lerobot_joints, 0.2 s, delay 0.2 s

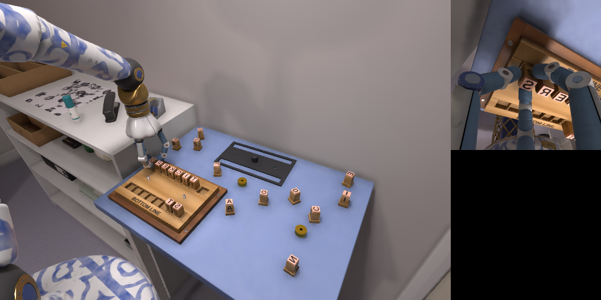R joints -61 46 -41 92 31 58 102, 469 266 54, -5 -7 -100, -1 -100 7, 19, tips 0 -15 145, 16 8 146, -17 9 146. Torso joints 512. Base. Camera 131 -263 510, 64 49 -60, 57 -82 -6
{"j1.pos": -61.4, "j2.pos": 46.1, "j3.pos": -40.5, "j4.pos": 92.2, "j5.pos": 30.9, "j6.pos": 58.4, "j7.pos": 101.6, "grip.pos": 13, "thumb_x.pos": 0.0, "thumb_y.pos": -15.4, "thumb_z.pos": 145.3, "index_x.pos": 16.0, "index_y.pos": 8.4, "index_z.pos": 146.4, "middle_x.pos": -16.9, "middle_y.pos": 8.9, "middle_z.pos": 146.1, "t1.pos": 512.1, "forward.pos": 0.0, "left.pos": 0.0, "turn_left.pos": 0.0}

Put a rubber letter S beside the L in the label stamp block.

{"j1.pos": -62.1, "j2.pos": 46.1, "j3.pos": -41.6, "j4.pos": 92.1, "j5.pos": 31.4, "j6.pos": 59.2, "j7.pos": 101.3, "grip.pos": 29, "thumb_x.pos": 0.0, "thumb_y.pos": -27.4, "thumb_z.pos": 146.3, "index_x.pos": 24.4, "index_y.pos": 13.7, "index_z.pos": 146.4, "middle_x.pos": -25.3, "middle_y.pos": 14.2, "middle_z.pos": 146.1, "t1.pos": 512.8, "forward.pos": 0.0, "left.pos": 0.0, "turn_left.pos": 0.0}
